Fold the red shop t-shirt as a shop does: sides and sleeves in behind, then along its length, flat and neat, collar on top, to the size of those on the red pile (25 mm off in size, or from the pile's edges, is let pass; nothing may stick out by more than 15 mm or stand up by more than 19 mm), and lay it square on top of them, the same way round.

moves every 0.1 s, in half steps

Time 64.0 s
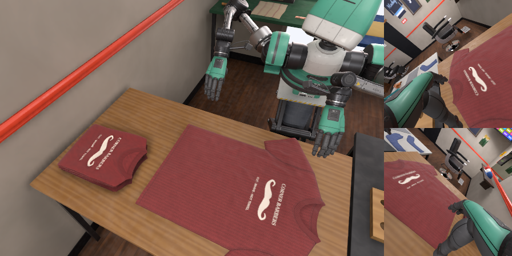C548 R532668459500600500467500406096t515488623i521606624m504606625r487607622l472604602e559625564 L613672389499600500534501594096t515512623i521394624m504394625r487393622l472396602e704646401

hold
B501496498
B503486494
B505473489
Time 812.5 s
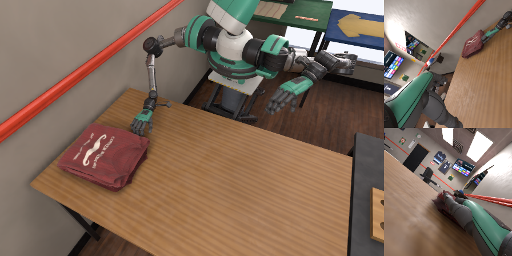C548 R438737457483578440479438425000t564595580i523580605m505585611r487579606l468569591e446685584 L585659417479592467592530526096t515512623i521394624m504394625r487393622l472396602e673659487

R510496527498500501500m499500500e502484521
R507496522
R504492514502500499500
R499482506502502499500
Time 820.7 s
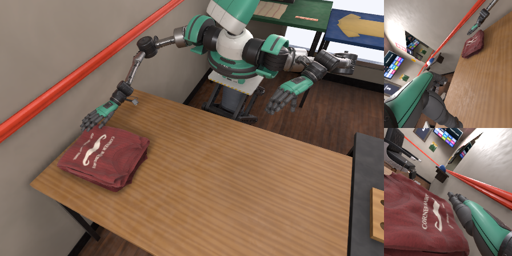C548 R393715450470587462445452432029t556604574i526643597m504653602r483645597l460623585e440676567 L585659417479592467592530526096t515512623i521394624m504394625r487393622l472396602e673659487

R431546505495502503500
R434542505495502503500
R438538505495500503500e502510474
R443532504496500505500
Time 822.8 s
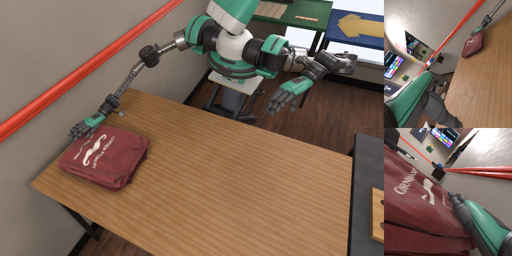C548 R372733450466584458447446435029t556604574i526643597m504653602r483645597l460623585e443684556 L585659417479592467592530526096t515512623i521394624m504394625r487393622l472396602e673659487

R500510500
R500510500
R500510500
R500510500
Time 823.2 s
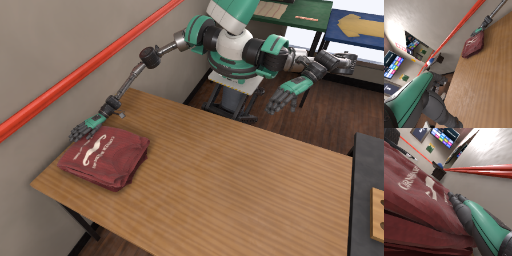C548 R372735450466584458447446435029t556604574i526643597m504653602r483645597l460623585e444685555 L585659417479592467592530526096t515512623i521394624m504394625r487393622l472396602e673659487

R500512500
R500512500
R501510502
R501510502
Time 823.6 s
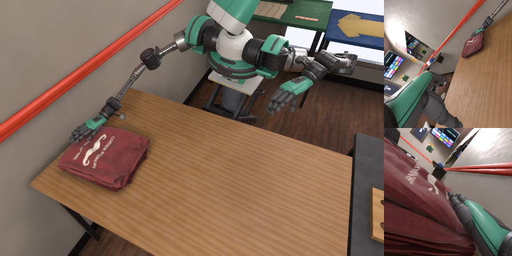C548 R372737450466584458447446435029t556604574i526643597m504653602r483645597l460623585e445687554 L585659417479592467592530526096t515512623i521394624m504394625r487393622l472396602e673659487

R502512499
R500512500
R500512500
R500512500
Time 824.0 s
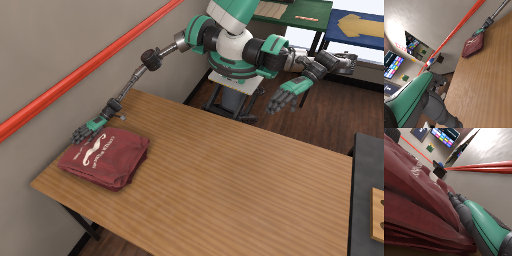C548 R372739450466584458447446435029t556604574i526643597m504653602r483645597l460623585e446688554 L585659417479592467592530526096t515512623i521394624m504394625r487393622l472396602e673659487

R502512499
R500514500
R498514501
R498516501
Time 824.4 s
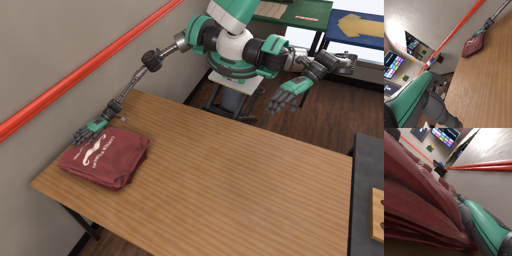C548 R372741450466584458447446435029t555604574i526643597m504653602r483645597l460623585e446690553 L585659417479592467592530526096t515512623i521394624m504394625r487393622l472396602e673659487

hold
R499510498
L497500499
hold
hold
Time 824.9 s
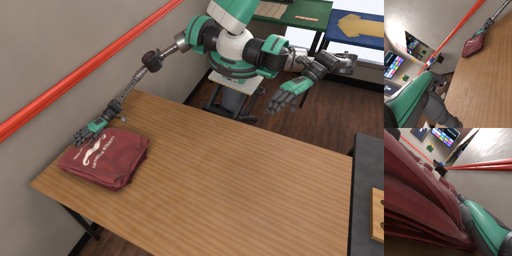C548 R372742450467584458447446435029t555604574i526643597m504653602r483645597l460623585e447690552 L585659417479592467592530526096t515512623i521394624m504394625r487393622l472396602e673659487

hold
R497484499
R496460498
R496444498
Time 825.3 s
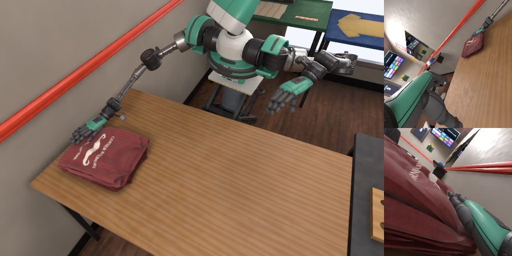C548 R372737450467584458447446434029t555604574i526643597m504653602r483645597l460623585e445687554 L585659417479592467592530526096t515512623i521394624m504394625r487393622l472396602e673659487

R501442497
R508450494502500499500
R517464486505500497500
R531472475510500493500
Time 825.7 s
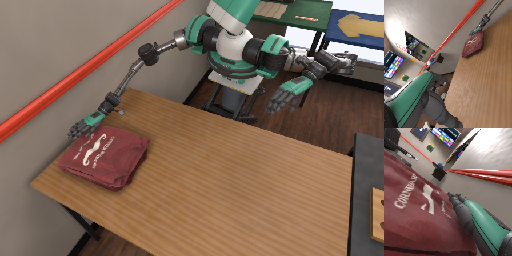C548 R374728448468586460446449433029t555604574i526643597m504653602r483645597l460623585e442681556 L585659417479592467592530526096t515512623i521394624m504394625r487393622l472396602e673659487

R548478464514500488500e491458479
R563482454519500485500
R568486450522500483500
R569492452522500483500
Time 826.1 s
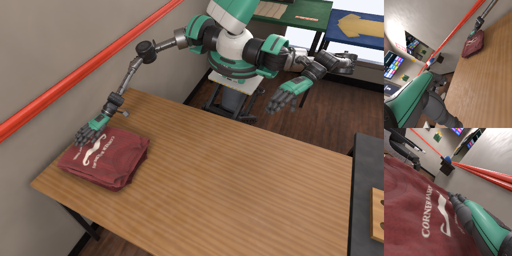C548 R388725439478594473441465427029t556604574i526643597m504653602r483645597l460623585e441674550 L585659417479592467592530526096t515512623i521394624m504394625r487393622l472396602e673659487

R559494459518500488500
R536496474512500492500
hold
hold
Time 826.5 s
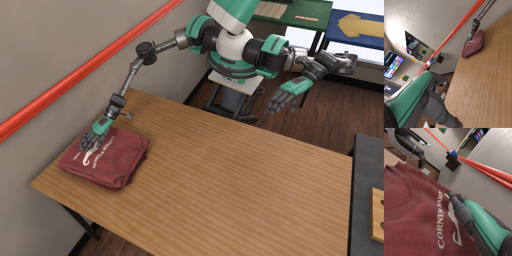C548 R394725435482596480440473425029t556604574i526643597m504653602r483645597l460623585e443672543 L585659417479592467592530526096t515512623i521394624m504394625r487393622l472396602e673659487

hold
hold
R502504499
R500508500
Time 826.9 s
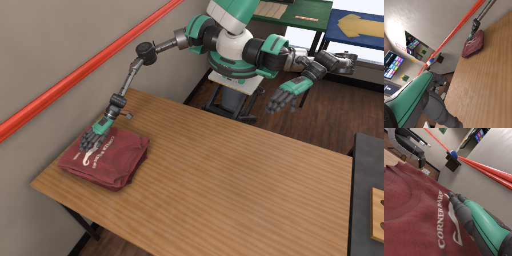C548 R394725435482596479440473425029t556604574i526643597m504653602r483645597l460623585e443672543 L585659417479592467592530526096t515512623i521394624m504394625r487393622l472396602e673659487

R500510500
R500510500
R500510500
R501510502
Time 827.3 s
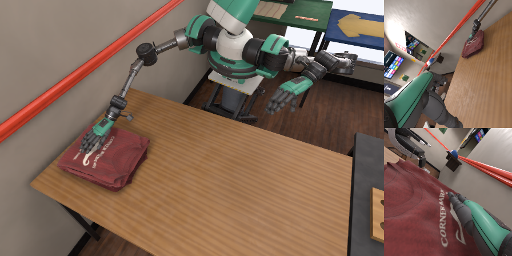C548 R394728435482596479440473425029t556604574i526643597m504653602r483645597l460623585e443673543 L585659417479592467592530526096t515512623i521394624m504394625r487393622l472396602e673659487

R501510502
R500512500
R500512500
R501510502
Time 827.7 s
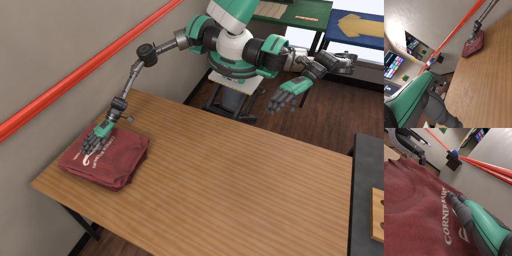C548 R394730435482596479440473425029t556604574i526643597m504653602r483645597l460623585e443674543 L585659417479592467592530526096t515512623i521394624m504394625r487393622l472396602e673659487

R501510502
R500510500
R500510500
R500510500
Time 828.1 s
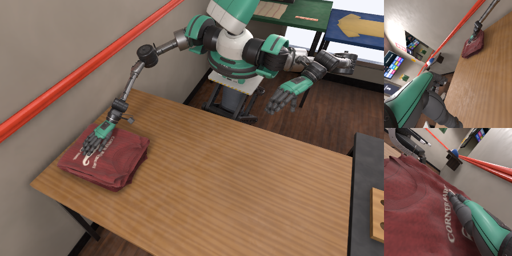C548 R394732435482596479440473425029t556604574i526643597m504653602r483645597l460623585e444675542 L585659417479592467592530526096t515512623i521394624m504394625r487393622l472396602e673659487

R501512502
R501512502
R500510500
R500510500
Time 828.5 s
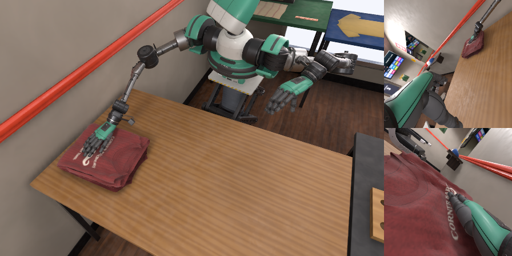C548 R394735435482596479440473425029t556604574i526643597m504653602r483645597l460623585e444676542 L585659417479592467592530526096t515512623i521394624m504394625r487393622l472396602e673659487

R500512500
R501512502i501500500
R501512502
R501514502r499500501
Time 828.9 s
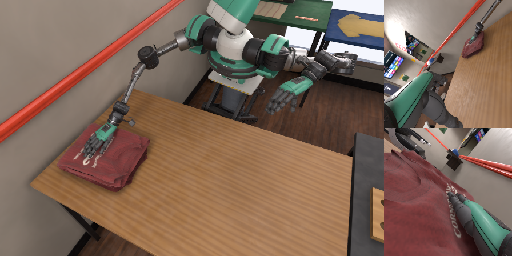C548 R394736435482596479440472425030t556604574i527645595m504654601r483646596l460623585e444677542 L585659417479592467592530526096t515512623i521394624m504394625r487393622l472396602e673659487

Ri500499502r499499501
R500508500r499498502
R500504500i500498503m500499502
Ri501499501
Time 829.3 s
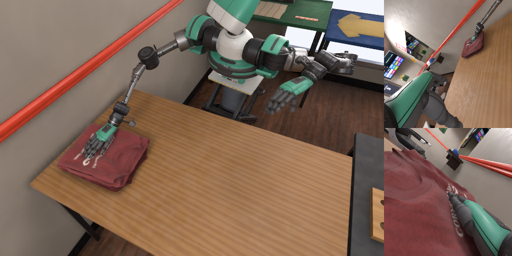C548 R394737435482596479440472425031t556604574i527644596m504655601r482645597l460623585e445678542 L585659417479592467592530526096t515512623i521394624m504394625r487393622l472396602e673659487

Ri501500500m500498502
Rr500499502
Ri501500499
Ri501500499
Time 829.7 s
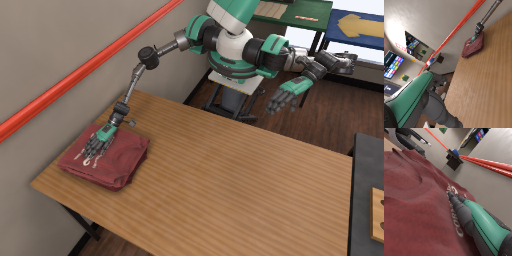C548 R394737435482596479440472425030t556604574i527644597m504654601r482645597l460623585e445678542 L585659417479592467592530526096t515512623i521394624m504394625r487393622l472396602e673659487

Ri501500499
Ri501500498r500499500
Ri501500498m501498502r500499501
Ri501501497
Ri501502495r500499501
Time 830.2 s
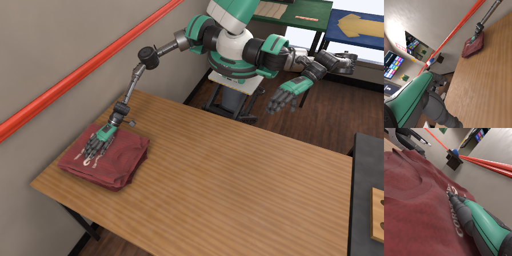C548 R394737435482596478440472425029t556604574i527643598m505653602r482645598l460623585e445678542 L585659417479592467592530526096t515512623i521394624m504394625r487393622l472396602e673659487

Ri501503494
Ri501504492m500499501
Ri501505491
Ri501504491
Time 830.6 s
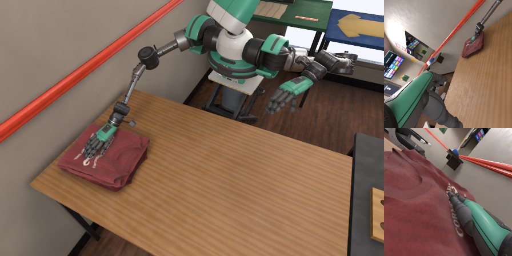C548 R394737435482596479440472425031t556604574i528647592m505653601r482645597l460623585e445678542 L585659417479592467592530526096t515512623i521394624m504394625r487393622l472396602e673659487

Ri500504492
Ri500501496
Ri499496506
Ri499493511
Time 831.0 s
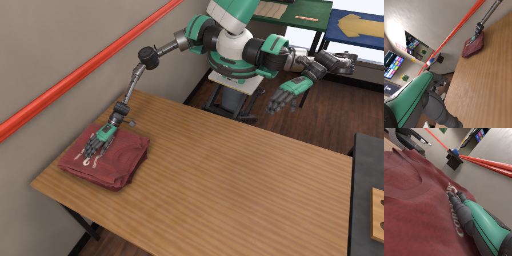C548 R394737435482596479440472425032t556604574i527647590m504654601r482645597l460623585e445678542 L585659417479592467592530526096t515512623i521394624m504394625r487393622l472396602e673659487

Rm500498503
hold
hold
Ri500498503
hold
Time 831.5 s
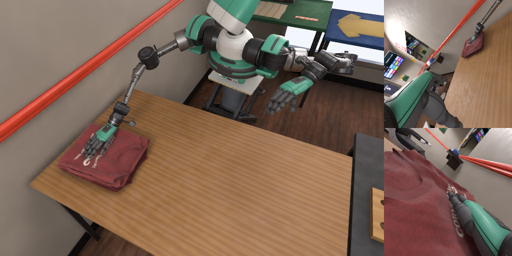C548 R394737435482596479440472425030t556604574i527644596m504653603r482645597l460623585e445678542 L585659417479592467592530526096t515512623i521394624m504394625r487393622l472396602e673659487

hold
Ri499498502m500499501
Ri499498502
R499506503
R499510503
R499512503
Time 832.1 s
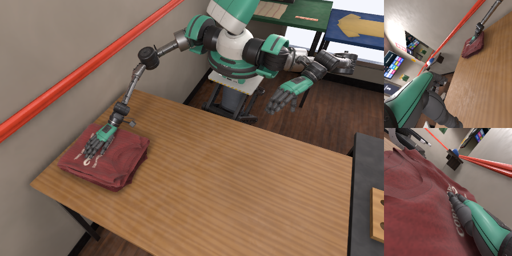C548 R394738435482596478440472425030t556604574i527644597m504653602r482645597l460623585e445678542 L585659417479592467592530526096t515512623i521394624m504394625r487393622l472396602e673659487

R500514500m500499501
R500514500
hold
hold
Ri499497503
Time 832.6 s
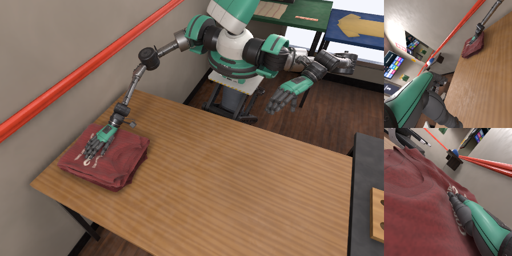C548 R394739435481596478440471425030t556604574i527644596m504654602r482645597l460623585e445679541 L585659417479592467592530526096t515512623i521394624m504394625r487393622l472396602e673659487

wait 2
Ri499497504
R499502503m501499502e496490498
R499488503
R499472503m501498502
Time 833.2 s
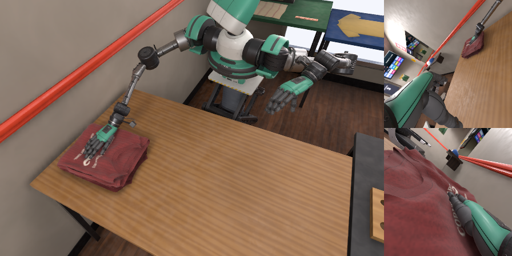C548 R394738435481596478440471425030t556604574i526643597m504654602r482645597l460623585e444677541 L585659417479592467592530526096t515512623i521394624m504394625r487393622l472396602e673659487

R499460503i500497503m501500500r501498502
R500456500i500498502m500500499r501499501
R502462499i501500500r500501500
R507468496i500502498
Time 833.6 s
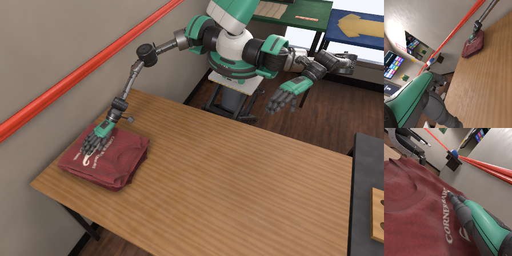C548 R394730435482596479440472425028t556604574i526641600m505653602r483644598l460623585e443674543 L585659417479592467592530526096t515512623i521394624m504394625r487393622l472396602e673659487

R517478489502498499500i500502497r499500499
R527482480502494496500i500502498
R537488473504492495500r500500499
R539490472504494495500
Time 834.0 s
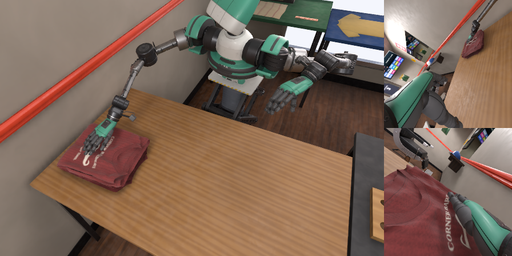C548 R400726432485597480442475423029t556604574i527644597m505653602r482644597l460623585e443672541 L585659417479592467592530526096t515512623i521394624m504394625r487393622l472396602e673659487

R540496474505494497500e507492478
R532498479503494498500e505492482
R517498489
hold
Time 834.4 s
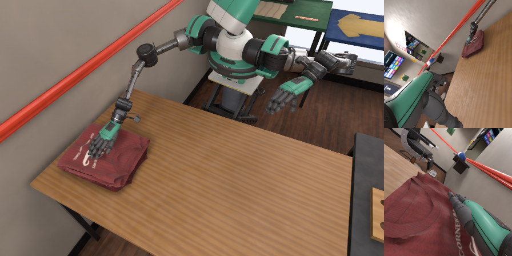C548 R406725428487598482444478420029t556604574i527644597m505653602r482645597l460623585e444671538 L585659417479592467592530526096t515512623i521394624m504394625r487393622l472396602e673659487

hold
hold
hold
R500504500
R500510500
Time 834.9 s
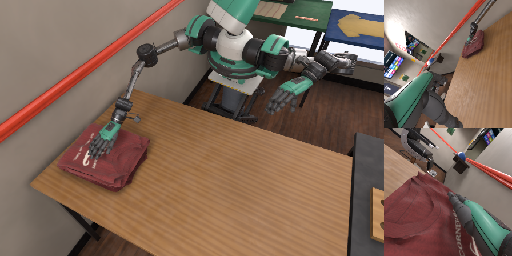C548 R406726427487598482444478420029t556604574i527644597m505653602r482645597l460623585e444671538 L585659417479592467592530526096t515512623i521394624m504394625r487393622l472396602e673659487

R500512500
R500510500
R500510500
R500510500
